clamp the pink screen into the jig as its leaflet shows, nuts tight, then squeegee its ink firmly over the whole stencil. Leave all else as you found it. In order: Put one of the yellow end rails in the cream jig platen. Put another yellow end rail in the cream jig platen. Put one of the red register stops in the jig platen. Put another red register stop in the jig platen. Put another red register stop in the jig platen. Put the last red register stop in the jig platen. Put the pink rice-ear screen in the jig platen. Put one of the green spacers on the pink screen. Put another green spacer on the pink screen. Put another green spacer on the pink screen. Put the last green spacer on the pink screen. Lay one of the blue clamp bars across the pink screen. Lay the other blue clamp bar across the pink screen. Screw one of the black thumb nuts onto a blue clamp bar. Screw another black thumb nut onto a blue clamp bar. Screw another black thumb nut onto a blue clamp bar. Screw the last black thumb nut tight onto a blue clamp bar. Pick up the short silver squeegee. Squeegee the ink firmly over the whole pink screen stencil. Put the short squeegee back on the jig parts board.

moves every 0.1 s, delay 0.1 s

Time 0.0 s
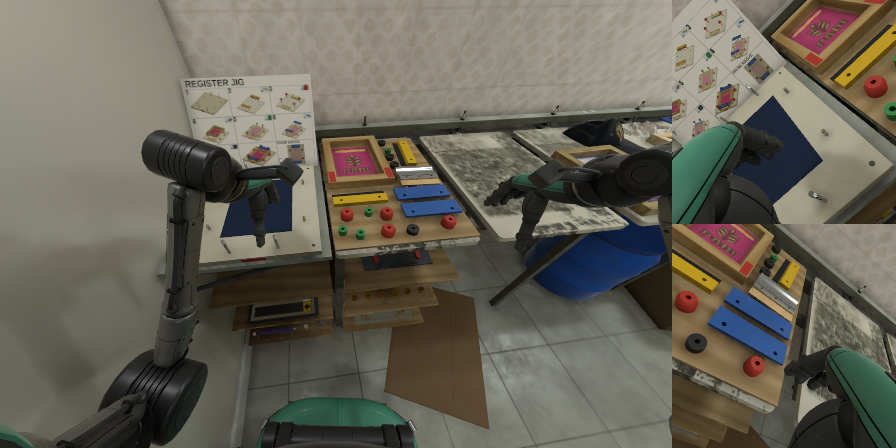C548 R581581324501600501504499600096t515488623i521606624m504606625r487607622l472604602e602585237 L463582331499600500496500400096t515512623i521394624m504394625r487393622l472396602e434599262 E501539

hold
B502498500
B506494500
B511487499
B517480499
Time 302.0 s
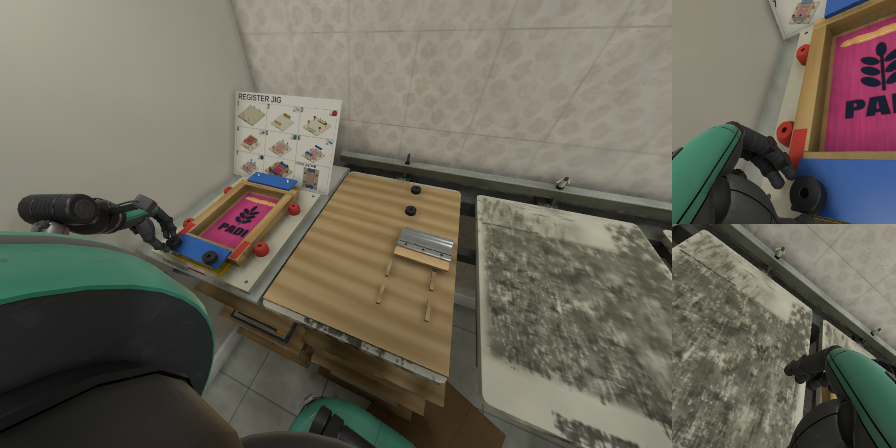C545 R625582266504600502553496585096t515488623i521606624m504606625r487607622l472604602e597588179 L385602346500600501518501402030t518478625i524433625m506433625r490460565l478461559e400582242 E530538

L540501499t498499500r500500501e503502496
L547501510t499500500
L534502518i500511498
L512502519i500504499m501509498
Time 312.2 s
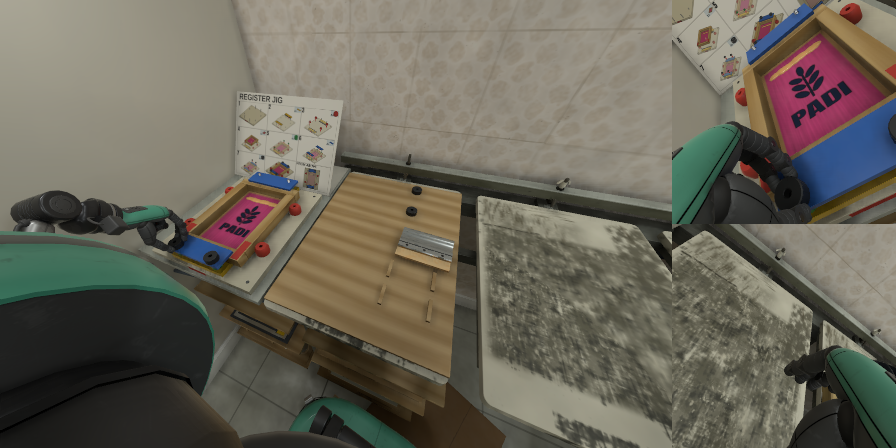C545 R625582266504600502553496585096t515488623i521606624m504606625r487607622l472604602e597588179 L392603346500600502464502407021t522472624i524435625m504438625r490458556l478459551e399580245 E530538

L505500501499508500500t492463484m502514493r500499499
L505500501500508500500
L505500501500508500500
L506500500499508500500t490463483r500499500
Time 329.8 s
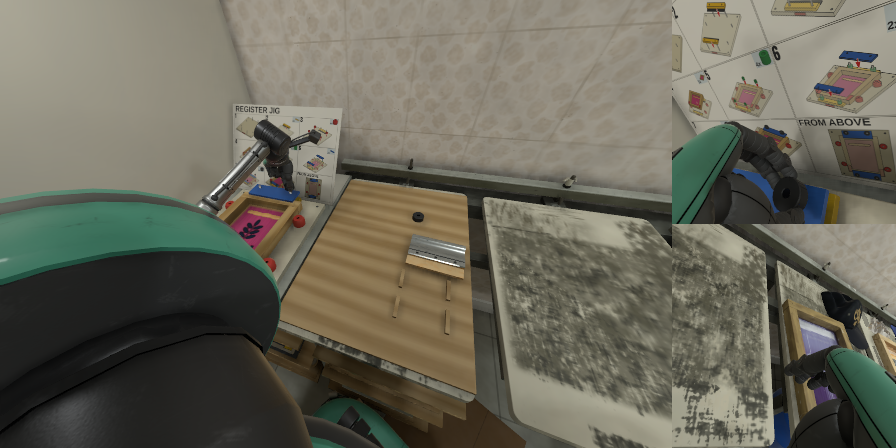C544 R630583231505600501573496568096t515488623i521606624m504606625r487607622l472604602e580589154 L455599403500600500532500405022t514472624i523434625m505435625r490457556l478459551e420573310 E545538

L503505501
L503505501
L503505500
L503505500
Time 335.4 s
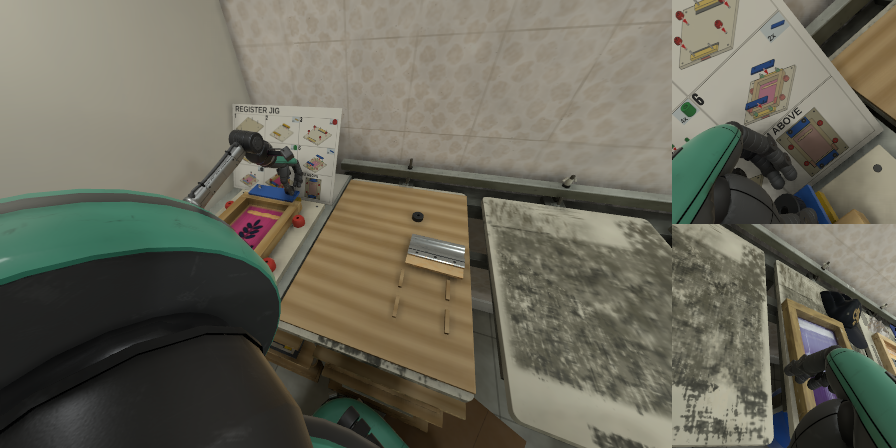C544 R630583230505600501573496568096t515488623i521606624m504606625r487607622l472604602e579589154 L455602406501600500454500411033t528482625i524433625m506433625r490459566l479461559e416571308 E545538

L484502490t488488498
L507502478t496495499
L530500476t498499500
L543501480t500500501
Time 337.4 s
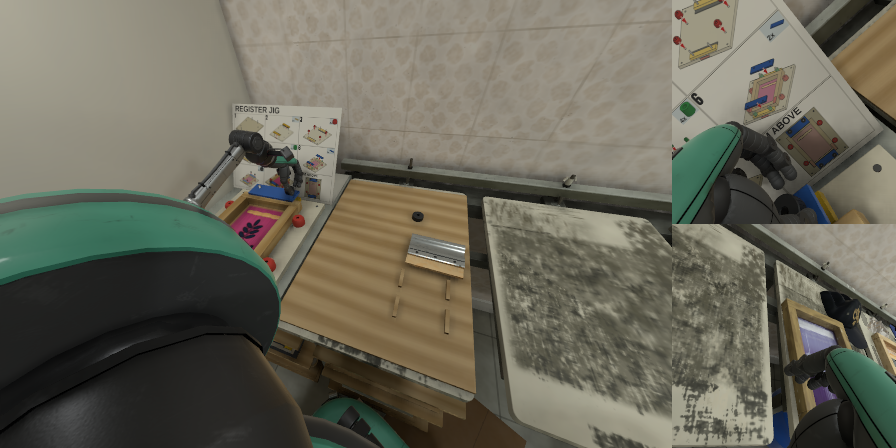C544 R630583230505600501573496568096t515488623i521606624m504606625r487607622l472604602e579589154 L455603406501600500454500411034t528482625i524433625m506433625r490459566l479461559e416571308 E545538

L484502490t488488499
L507502478
L530500476t499499500
L542501481i501505499
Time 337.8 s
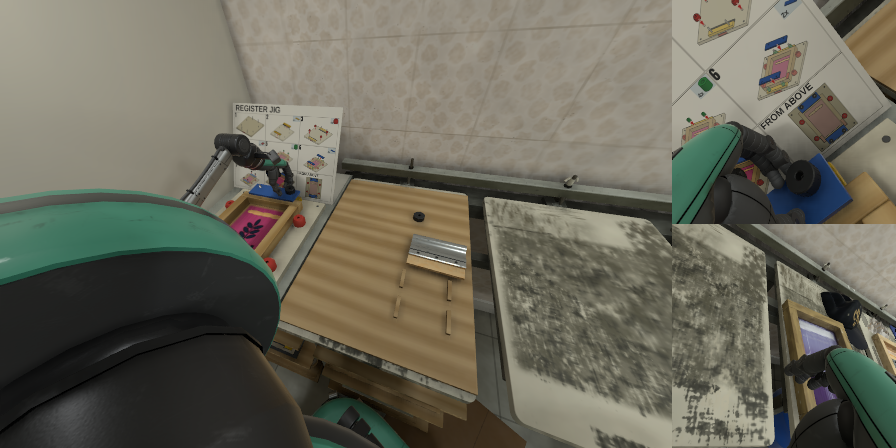C544 R630583230505600501573496568096t515488623i521606624m504606625r487607622l472604602e580589153 L450603402501600502455502411030t514473624i523424627m506433625r490459566l479461559e415574303 E545538

L538501494i500511498
L521501509m500508499
L495500522i500501500
L474502525i500499500m500501500
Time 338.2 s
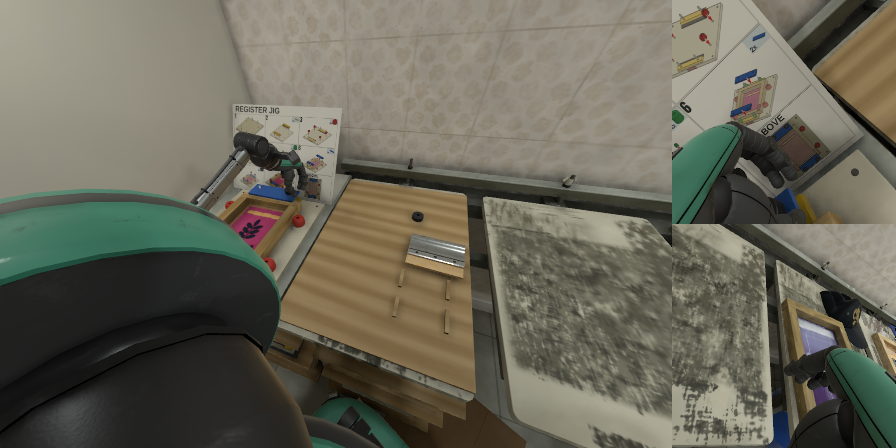C544 R630583230505600501573496568096t515488623i521606624m504606625r487607622l472604602e579589154 L461603402500600501454501411025t515474625i524434625m506433625r490459566l479461559e416574306 E545538

L465501515
L466501504t492496499i500499500m500499500
L484502491t487489498e493506485
L508503479
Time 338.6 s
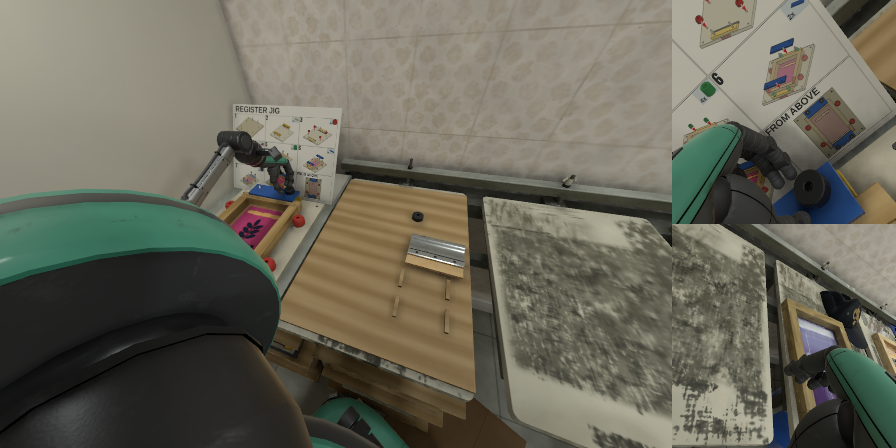C544 R630583230505600501573496568096t515488623i521606624m504606625r487607622l472604602e579589154 L448603407500600501454501411028t517475625i524433625m506433625r490459566l479461559e416572307 E545538

L530501476t498499500
L542501480
L537501494i500511499
L520501509t501501500i500504500m501509498
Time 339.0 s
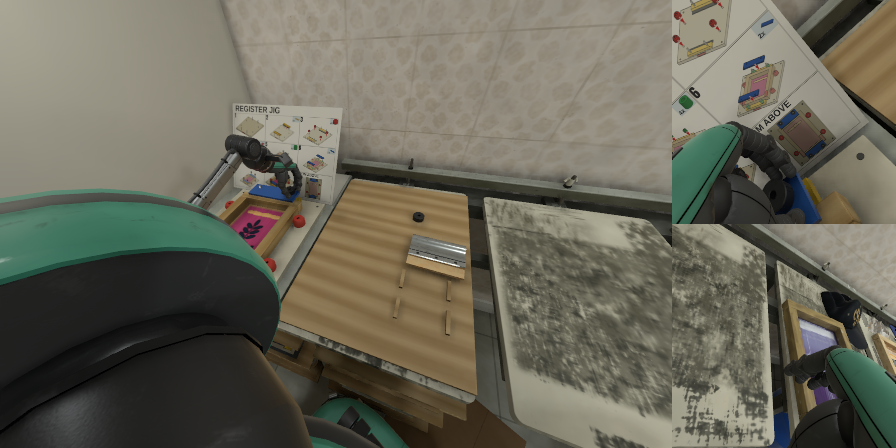C544 R630583230505600501573496568096t515488623i521606624m504606625r487607622l472604602e579589154 L458603399500600501454501411029t514473624i524431625m506428626r490459566l479461559e414575302 E545538

L494501522i500501500
L477502525i500499500m500501500
L480501517m500499500
L489501509t492496500
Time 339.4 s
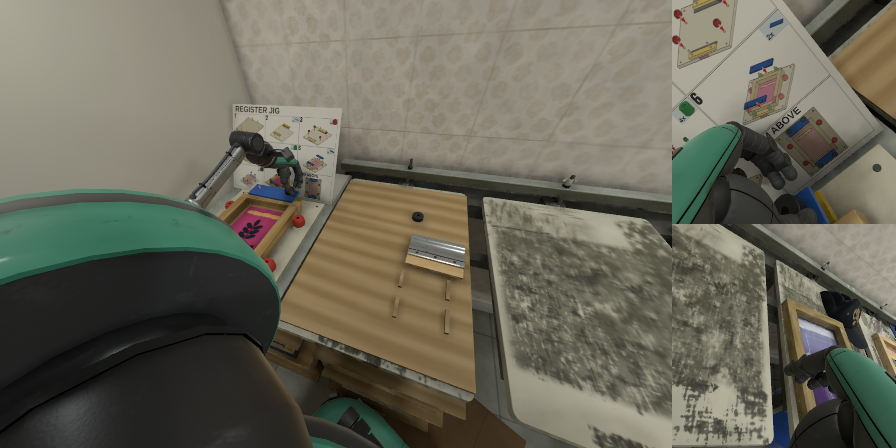C544 R630583230505600501573496568096t515488623i521606624m504606625r487607622l472604602e579589154 L456603406501600500454500411033t527481625i524433625m506434625r490459566l479461559e416572308 E545538

Lt489489499
Lt490484498
Lt491482497
Lt493480497
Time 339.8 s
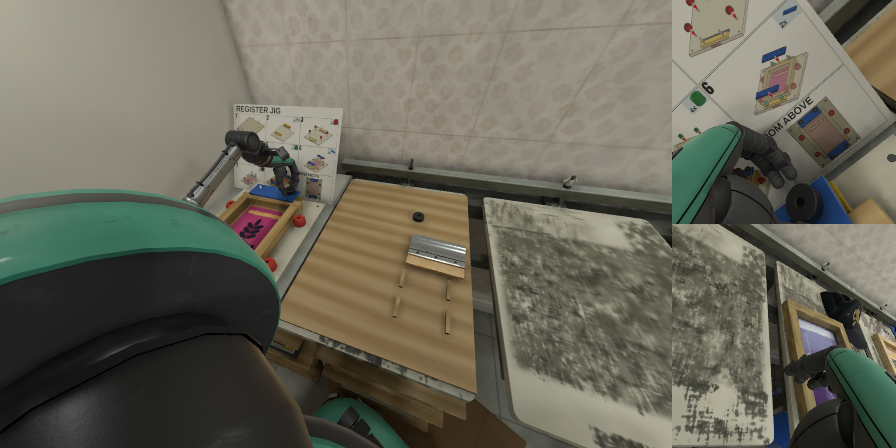C544 R630583230505600501573495568096t515488623i521606624m504606625r487607622l472604602e580589154 L453603407500600500454500411036t515484625i524433625m506433625r490459566l479461559e417571309 E545538

Lt497480497
L502500501t500481497
L491500500t503481496
L482501497t506485497
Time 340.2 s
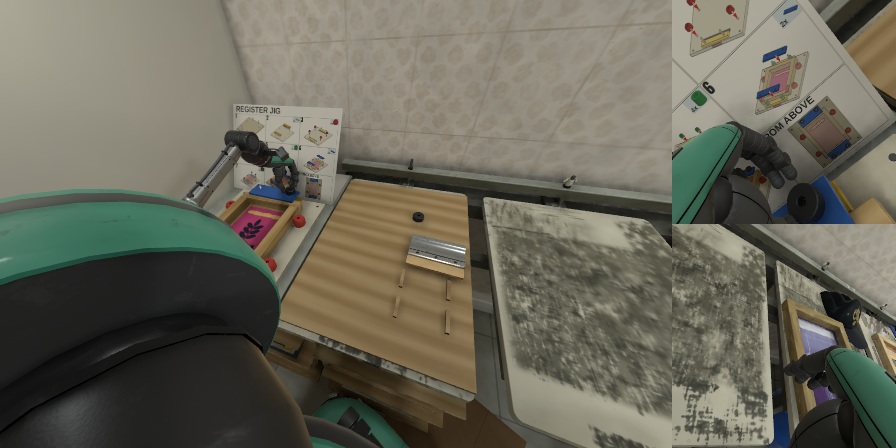C544 R630583230505600501573496568096t515488623i521606624m504606625r487607622l472604602e579589154 L453603408500600501454501411023t507471624i524433625m506433625r490459566l479461559e416571308 E545538

L490501486t506495499
L509500476t504508502
L529500475t502512503
L542501481t501510502i501505499
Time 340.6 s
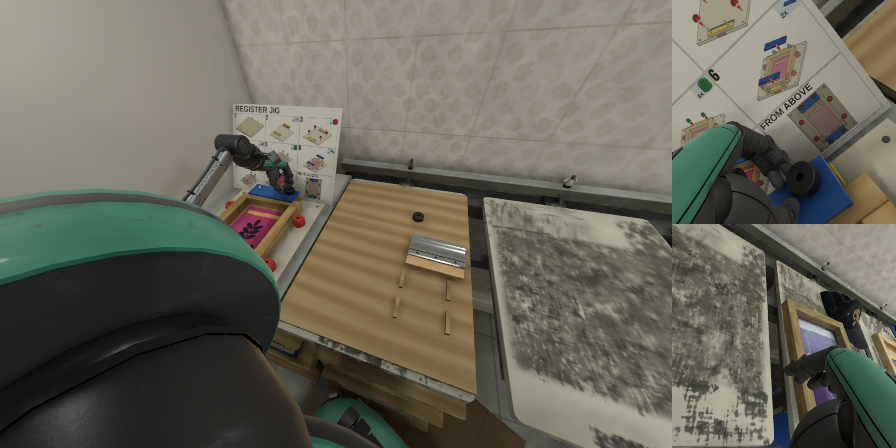C544 R630583230505600501573496568096t515488623i521606624m504606625r487607622l472604602e580589154 L450603402500600502455502411022t514466623i522424627m506433625r490459566l479461559e415574303 E545538

L540502493t500506501i501512498
L526501506i500508498m501509498e503493511
L497500521i500501500m500504499
L474501526m500501500
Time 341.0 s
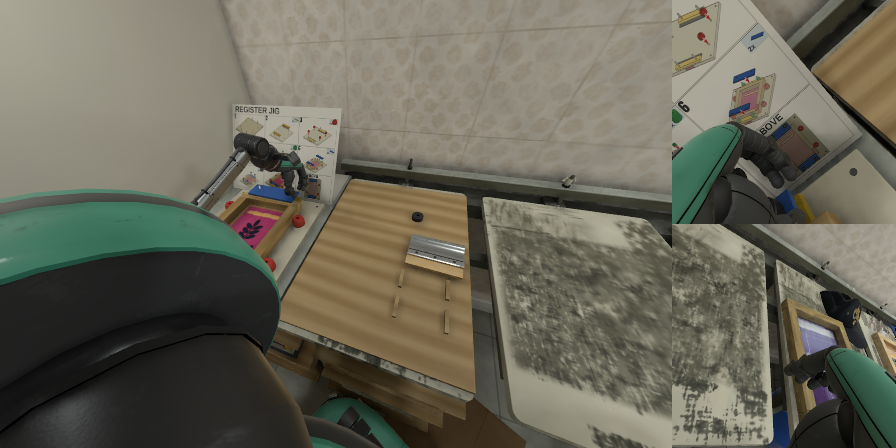C544 R630584230505600501573496568096t515488623i521606624m504606625r487607622l472604602e579589154 L460603402500600501454501411025t515474624i524434625m506433625r490459566l479461559e415574306 E545538

R500501502 L465502517
L465502506t492498500i500499500m500499500
L482502498t484492500
L505502493t491493499
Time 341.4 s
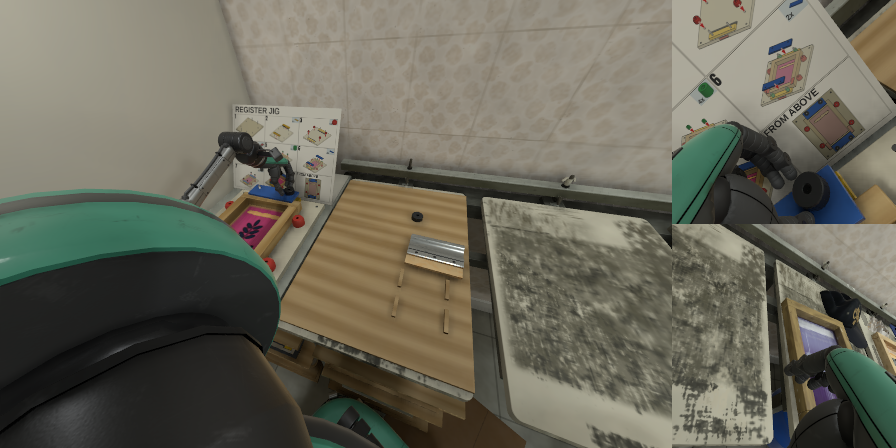C544 R630583230505600501573496568096t515488623i521606624m504606625r487607622l472604602e579589154 L448603407500600501455501411029t518477625i524433625m506433625r490459566l479461559e415572307 E545538

L520501490t497498499
L522501490
L515501494
Lt502499500
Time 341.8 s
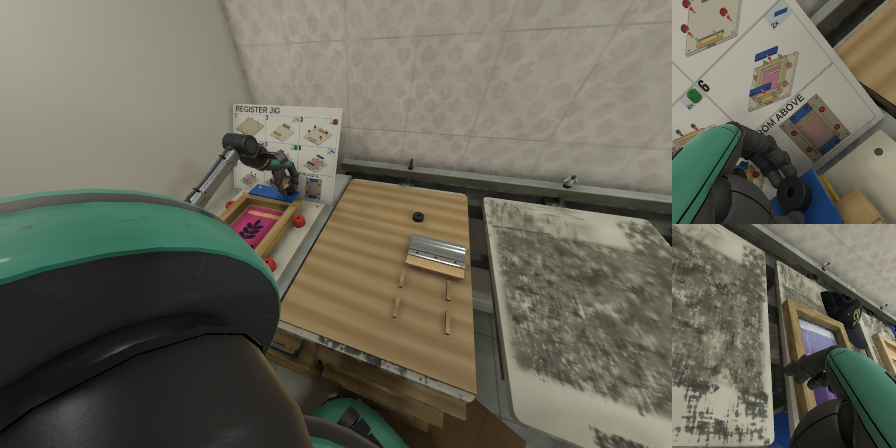C544 R630583230505600501573496568096t515488623i521606624m504606625r487607622l472604602e579589154 L454603403500600501454501411028t513475624i524432625m506432625r490459566l479461559e415573305 E545538

L503500500t502496500i500501500m500501500
Lt503490498i499503499m500504499r500500498l500499498
Lt503485497i499506499m500506498r500500497l501500497
Lt503483495i499507498m500507497r500500497l501500497
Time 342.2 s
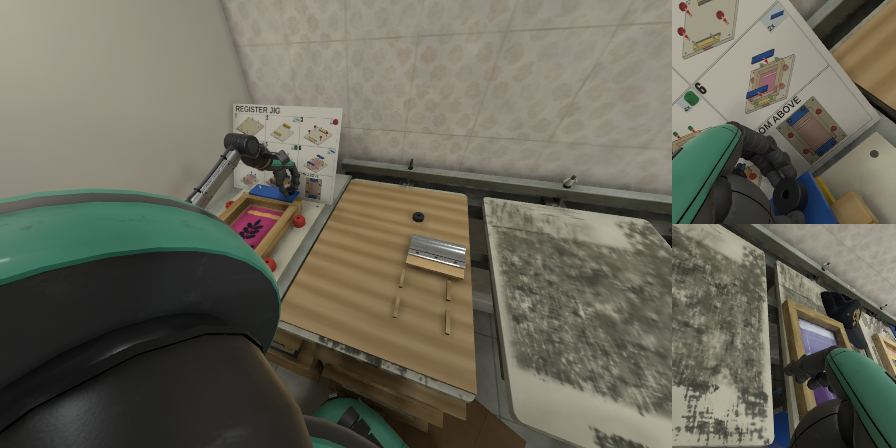C544 R630583230505600501573496568096t515488623i521606624m504606625r487607622l472604602e579589154 L454603403500600501454501411026t513474624i523433625m506433625r490459565l479461558e415573305 E545538

Lt504472490i499512496m500512495r500500497l500500497
L503500500500501500500t505464485i498516494m499517493r500500497
L504500500500508500500t506464485i498516495r500500497l500500498
L504500501500515500500i498517495m499517493r500500497l501499498
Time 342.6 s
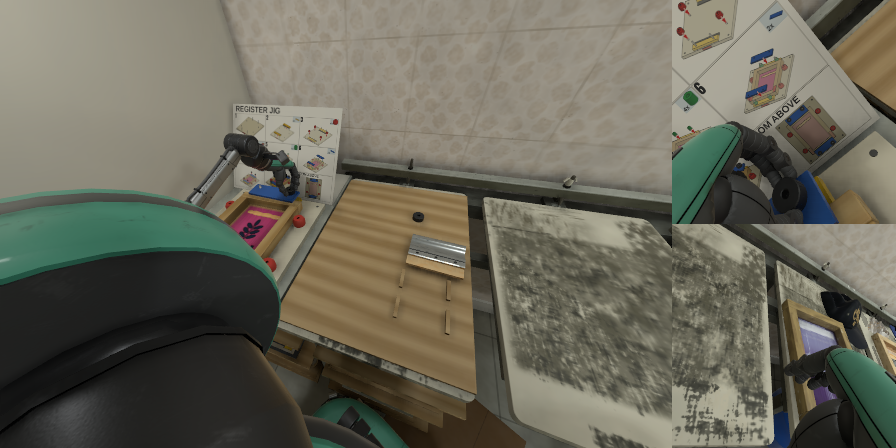C544 R630583230505600501573496568096t515488623i521606624m504606625r487607622l472604602e579589154 L454603403500600501453501412023t513472624i524434624m506434624r490460561l479461555e415573305 E545538

L503500501500519500500l501499498
L504500500500520500500t505464484r500499497l500499498
L504500500500521500500
L505500500500521500500t501464484l500499499
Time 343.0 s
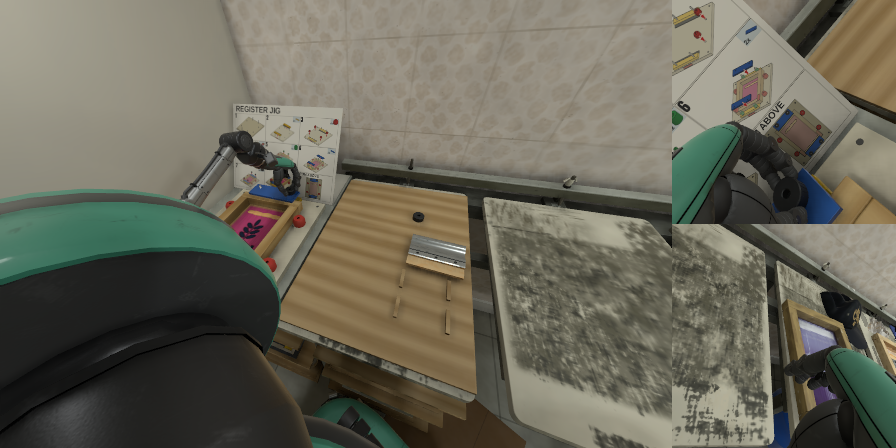C544 R630583230505600501573496568096t515488623i521606624m504606625r487607622l472604602e579589154 L454603403500600501432501426022t518472624i524435625m505436624r490459558l479460552e416571307 E545538

L505500499500521500500
L505500498500521500500t496464484i497517494m501513494r500499499l500499499
L505500498500521500500
L506500498500520500500t494464484
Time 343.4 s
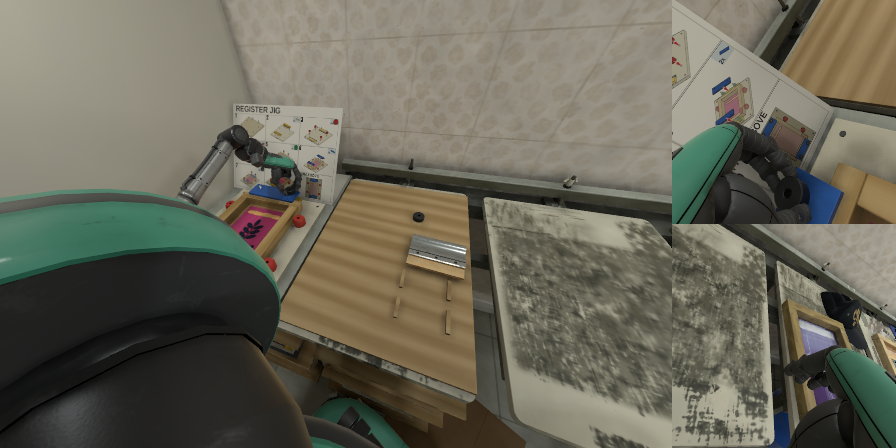C544 R630583230505600501573496568096t515488623i521606624m504606625r487607622l472604602e580589154 L454603403500600501415501448022t521472624i524434625m504437624r490458557l478459551e417568311 E545538

L506500498500516500500t493464484r499499499
L505500498499512500500
L505500498499509500500t491464484
L506500497500509500500
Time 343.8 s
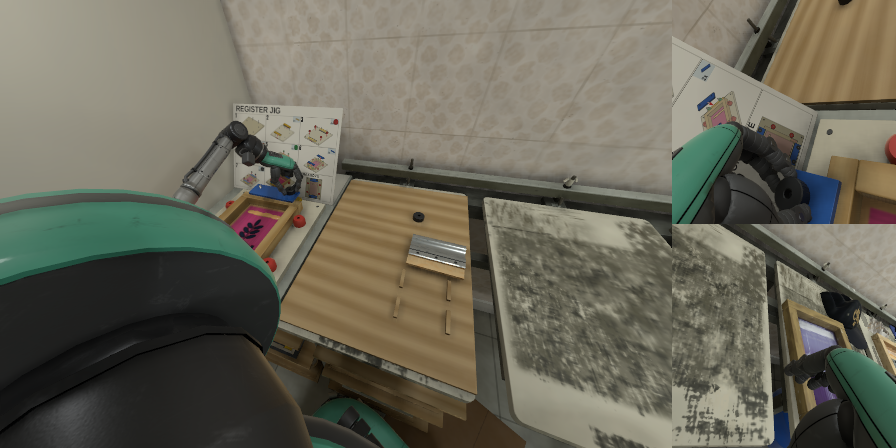C544 R630583230505600501573496568096t515488623i521606624m504606625r487607622l472604602e580589154 L454603403500600501407500464022t522472624i523434625m504437624r490457556l478458551e419565315 E545538

L506500497500508500500t489464484
L505500497499508500500
L505500497499509500500
L506500497500509500500t487464483
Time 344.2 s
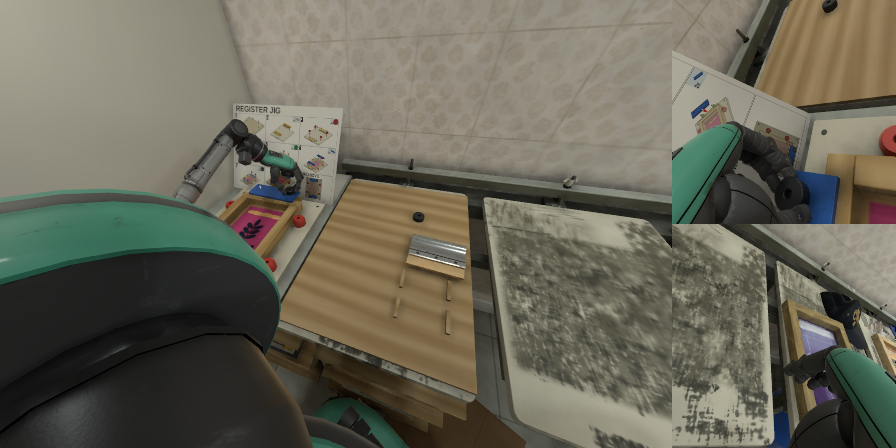C544 R630583230505600501573496568096t515488623i521606624m504606625r487607622l472604602e580589154 L454603403500600501404500473022t521472624i523434625m504437624r490457556l478458551e421564317 E545538

R503503498 L503500498500497500500
hold
hold
hold
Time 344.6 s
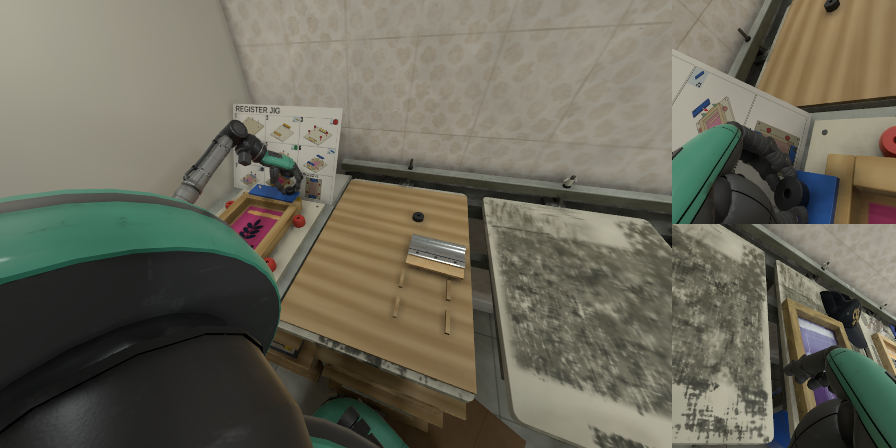C544 R630583230505600501573495568096t515488623i521606624m504606625r487607622l472604602e579589154 L454603404500600501405501470022t518472624i523434625m504436624r490457556l478458551e420564317 E545538

hold
L503501499500500500500
hold
R503502501
R503502501500500500500
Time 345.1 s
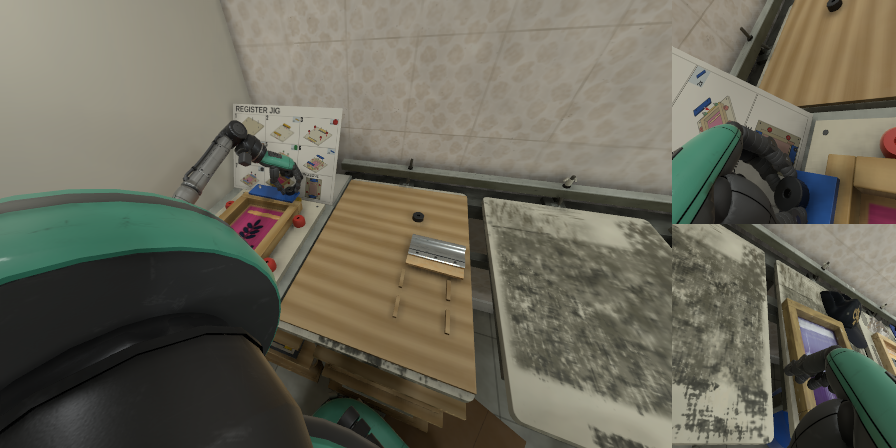C544 R630583230505600501573496568096t515488623i521606624m504606625r487607622l472604602e579589154 L454603404501600501405501469022t517473624i523434625m505436624r490457556l478458551e420565316 E545538

L503501499500498501500t496478493i499510497m501508497
L503501499499488501500t499496499i500502499m500501499
L504495499499482501500t500501500i500499500m500499500
L504483499500487501500t500501500i500498500m500498500
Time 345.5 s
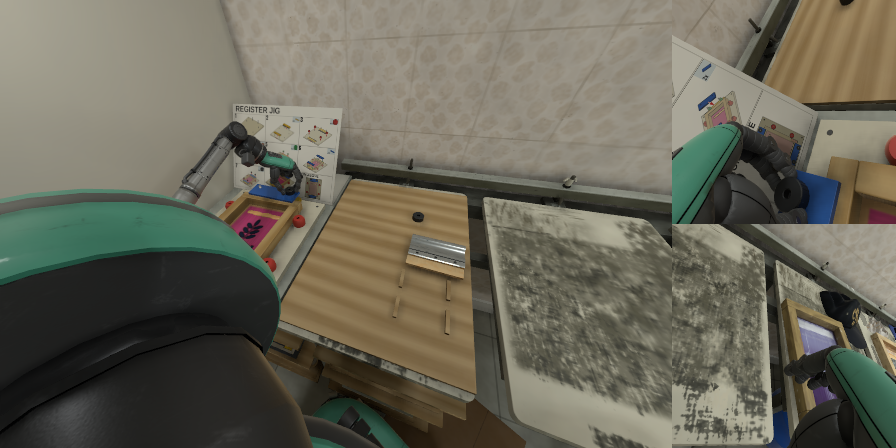C544 R630583230506600501574495568096t515488623i521606624m504606625r487607622l472604602e579589154 L454603403501600501409501459025t516474624i524434625m505436624r490457556l478458551e419566315 E545538

L510472498501493500500t501501500i500498500m500498500
L524468495500495500500t501501499i500497500m500497500
L540474491499494501500t499507500i500493501m500492501r500500503l500502504
L554486487499492501500t499506500i500494500m501493500r500501504l500501503
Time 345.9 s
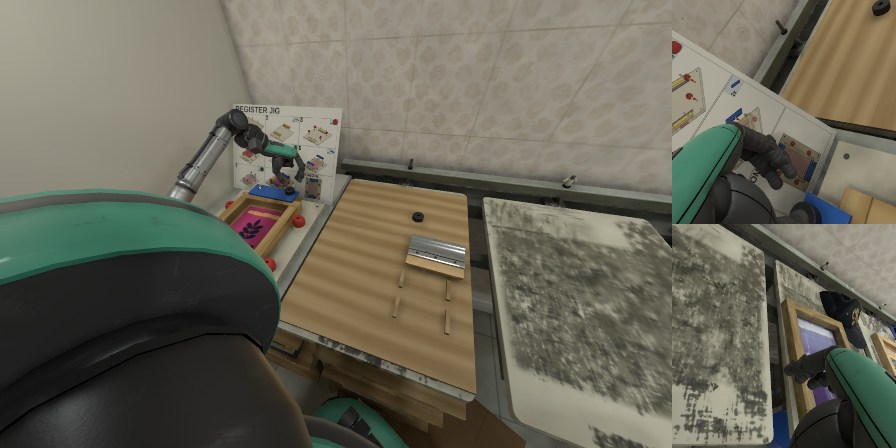C544 R630583230506600501574495568096t515488623i521606624m504606625r487607622l472604602e579589154 L460592402501600501414501449030t517476624i524431625m505432624r490457556l478458551e417565313 E545538

L562497485500491500500m501495500r500502507l501502506
L566502484500491500500t499501500i500499500m501498500r500501504l501501504e502500502
L567502485500491500500r500499503l500500503e504496506
L570503485500491500500r500500502l500500502e510497510
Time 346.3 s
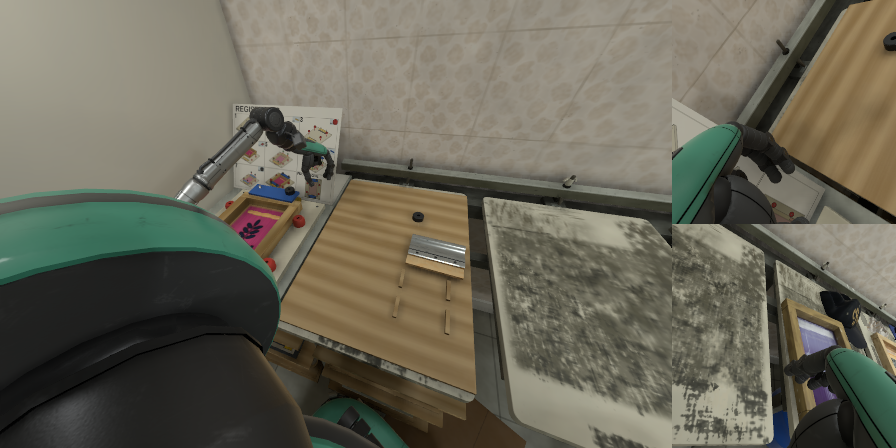C544 R630583230506600501574495568096t515488623i521606624m504606625r487607622l472604602e579589154 L483591395500600501421500439041t516481624i524426625m506426625r490459563l478461557e418563316 E545538

L571503486500491499500r500500502e517504512
L571504485499491499500e524511513
L569505485499490499500r500501501l501500501
L568504484499490499500
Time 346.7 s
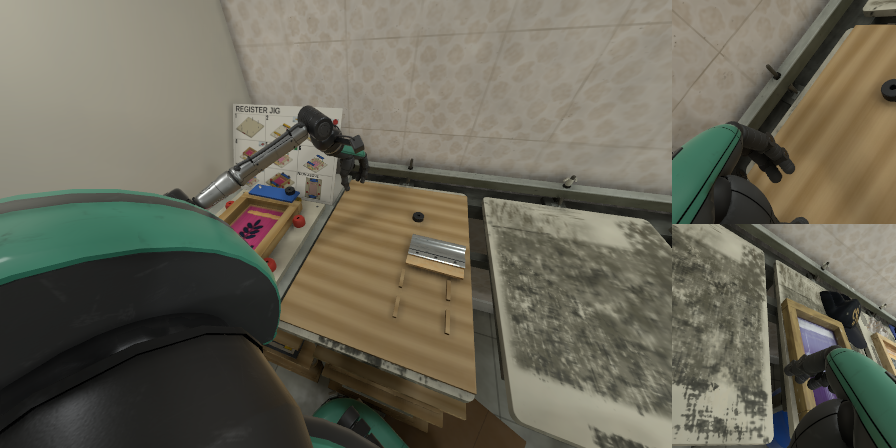C544 R630583230506600501574495568096t515488623i521606624m504606625r487607622l472604602e579589154 L509591388499600500430500429041t515481624i524426625m506426625r490459565l478461559e427562323 E545538

L566504485500490499500r500501501
L566505484500491500500
L565507485500491500500
L562511486500491500500
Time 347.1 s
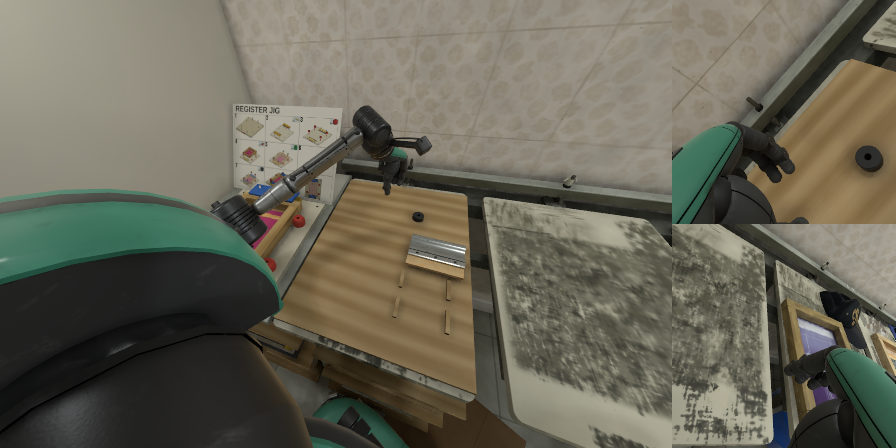C544 R630583230506600501574495568096t515488623i521606624m504606625r487607622l472604602e579589154 L535592381500600500440500420041t515481624i524426625m506426625r490460566l479461559e450571327 E545538

L551518488500493499500
L533528492500496499500
L516533497500498499500
L506534500
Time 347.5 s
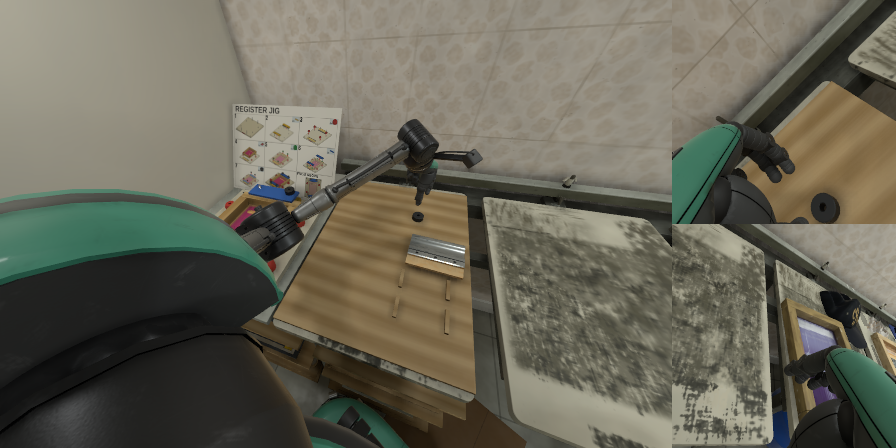C544 R630583230505600501574495568096t515488623i521606624m504606625r487607622l472604602e578589154 L552600376500600500447500415041t515481624i524426625m506426625r490460566l479461559e467576326 E545538

L503527501
L502516500
hold
L502502501
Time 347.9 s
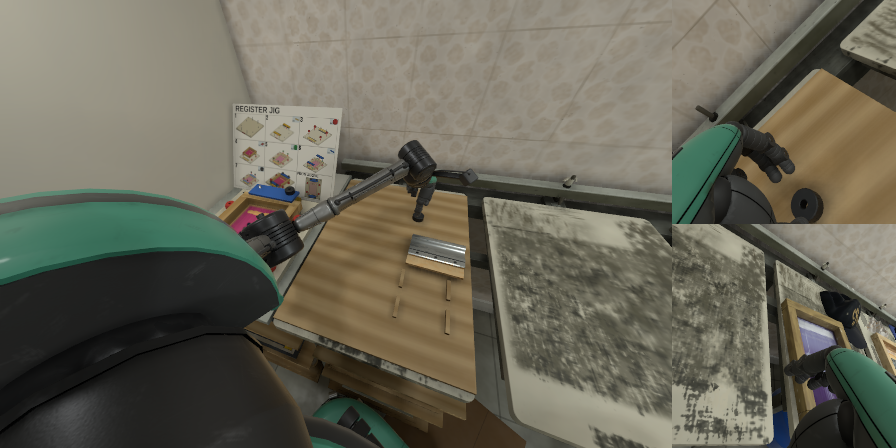C544 R630583230505600501574495568096t515488623i521606624m504606625r487607622l472604602e579589153 L552608376500600500447500415041t515481624i524426625m506426625r490460566l479461559e467579324 E545538

R502502501
L502505501t500499500i500501500
L501511499499499501500t500494500i500504500m500502500r500500499l500500499
L500516498t500499500i500501500m501500500r500500501l501500500
L500516499m500501500l500500501
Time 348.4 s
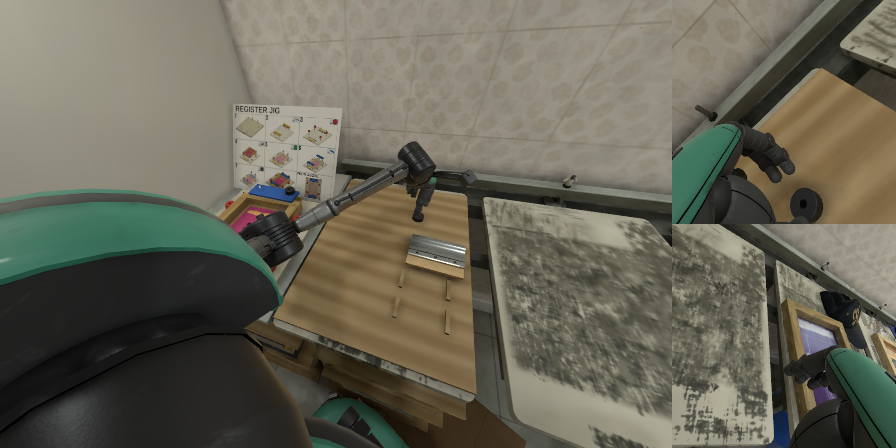C544 R630583230505600501574495568096t515488623i521606624m504606625r487607622l472604602e579589154 L552609375500600500448500415038t515480624i524427626m506426625r490460566l479461559e467579323 E545538

L501515500r500500501l500500501
L502514501
L502512500
L502507501
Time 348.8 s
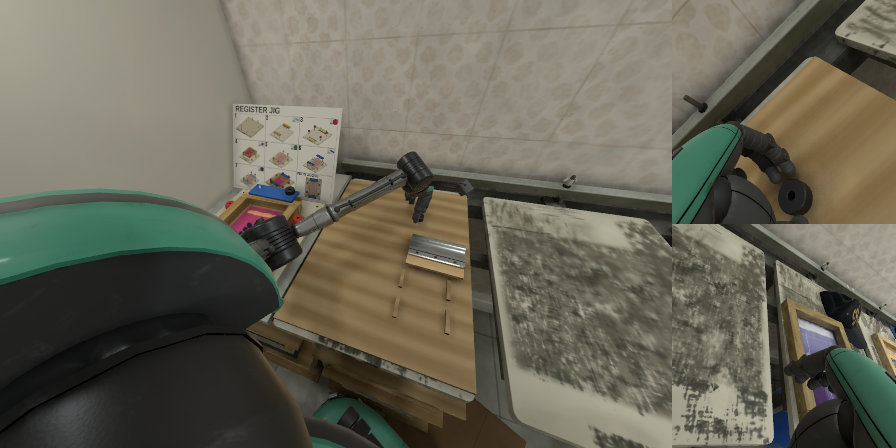C544 R630583230505600501574495568096t515488623i521606624m504606625r487607622l472604602e579589154 L552615375500600500448500415038t515480624i524427626m506427625r490460567l479461560e466581322 E545538

L502504501
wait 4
L502503501
L501504501
hold
hold
Lt500499500i500502500m500501500
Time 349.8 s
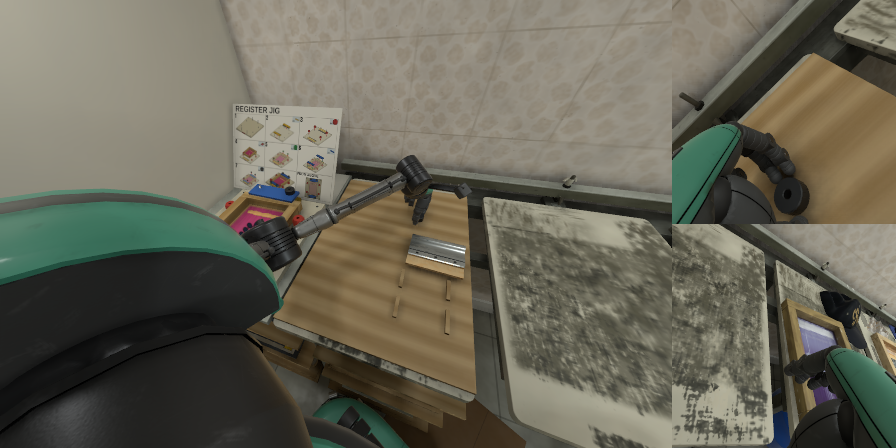C544 R630583230505600501574495568096t515488623i521606624m504606625r487607622l472604602e579589154 L552616375500600500448500415038t515480624i524427625m506427625r490460567l479461560e466581322 E545538

Lt500496500i500505500m500504500
hold
L502503500t500496500i499506499m500504500
Lt500497500i499507499m500504500
Lt500497500i500506500m500504500
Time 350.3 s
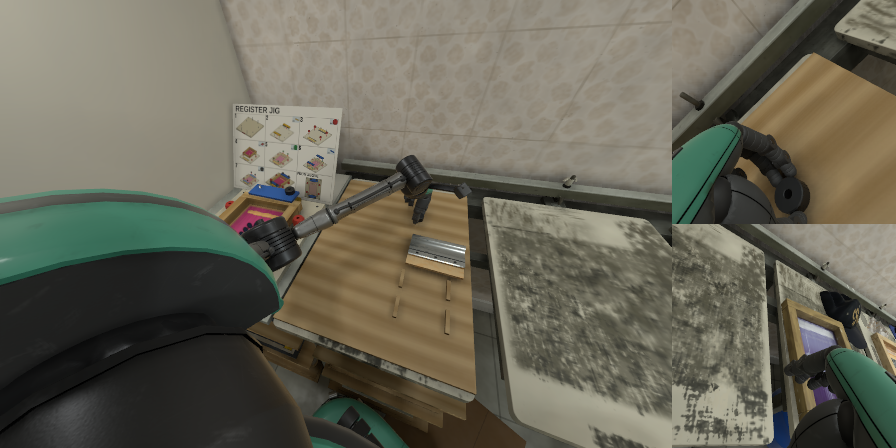C544 R630583230505600501574495568096t515488623i521606624m504606625r487607622l472604602e579589154 L552616375500600500448500415029t515476624i524431625m506432625r490460567l479461560e466581322 E545538

Lt500501500i500499500m500504500
Lm500504500
Lt500499500i500501500m500499500
Lt501487498i499508499m500503499r500500498l500500499
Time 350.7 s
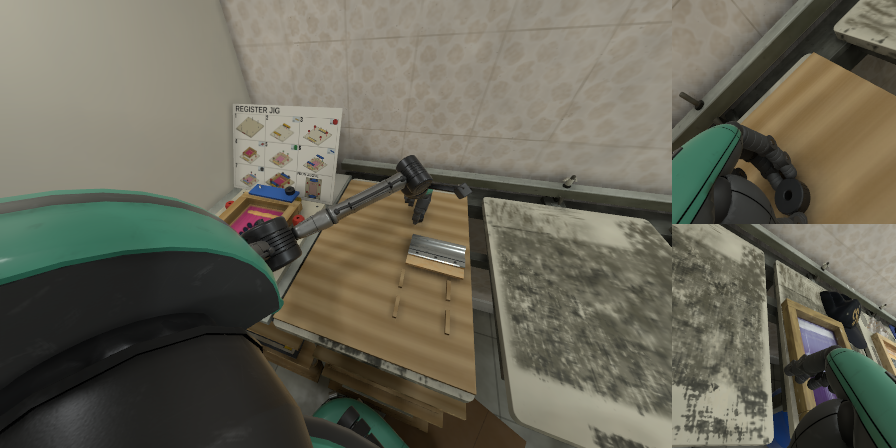C544 R630583230505600501574495568096t515488623i521606624m504606625r487607622l472604602e579589154 L552616375500600500448500415028t515477624i524432625m506436625r490460567l479461560e466581322 E545538

L502503501t502476493i499513497m500508496r500500497l501500497
Lt502473491i498514496m500512495r500500497
Li498515495m500513494r500500497l501499497
L502493501t502474491i498516495m499514495r500500497l501500497
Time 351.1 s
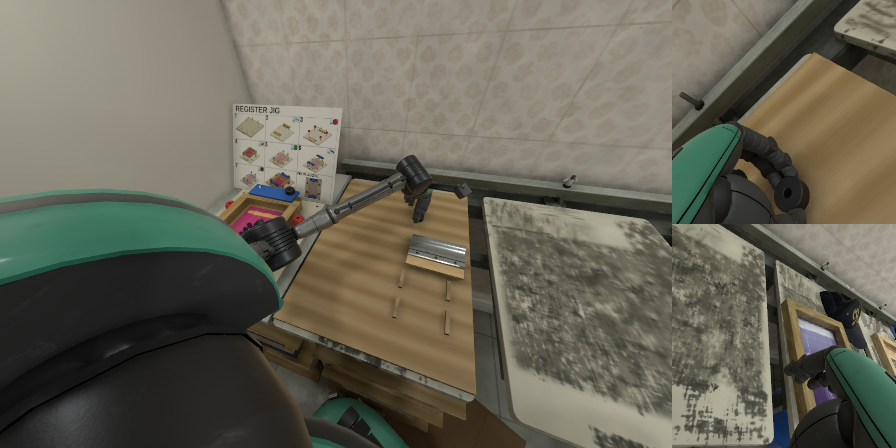C544 R630583230505600501574495568096t515488623i521606624m504606625r487607622l472604602e579589154 L552616375500600500448500415023t516473624i524434626m506435625r490460563l479461557e466581322 E545538

L502480501t502473491r500500497l501500498
L502465501t502472490i497516495m499514494r500500497l500500498e481487509
L499459501500499500500t503471489r500499497l500500498e482484511
L488459505500495500500t503470489i497516495l500500498
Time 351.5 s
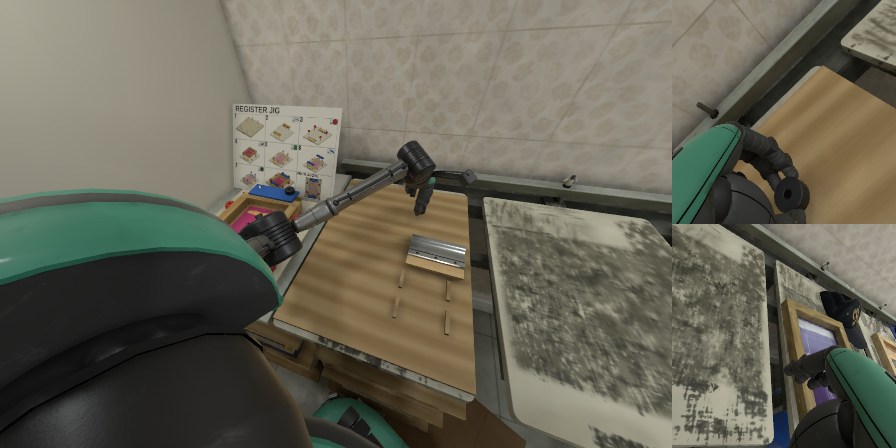C544 R630583230505600501574495568096t515488623i521606624m504606625r487607622l472604602e579589154 L552606375500600500448500415023t515473624i524435625m505436625r490460560l479460554e466579324 E545538

L472466510500489500500t503470488m500514494r500499498l500499498
L456480515499484500500t503468487i497518494m500515493r500499498
L445493518499480501500t504465485i497520493m500517492l500499499
L439501519499478501500r500499499l500499499
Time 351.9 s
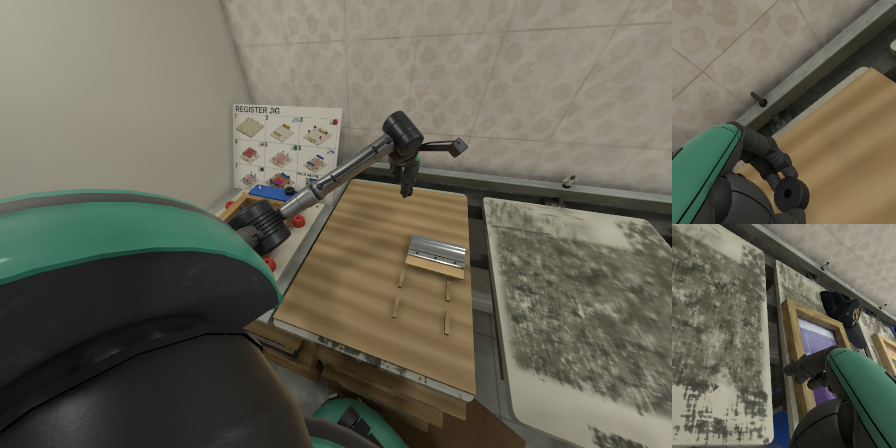C544 R630583230505600501574495568096t515488623i521606624m504606625r487607622l472604602e579589154 L538593379501600500463500407023t515473624i524434626m505436625r490459557l478459552e461574327 E545538

L438502519500477501500
L439502519500477501500r499499499l500499499
L439503519499477501500
L439503520499476501500
